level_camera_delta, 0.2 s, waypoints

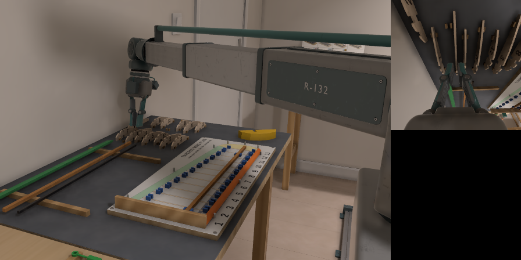R -182 343 1204, -7 98 -16, 92 0 -40, 10. Camera 397, 1 29 96, 100 -2 0

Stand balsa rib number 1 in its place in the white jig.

R500500499500500500499
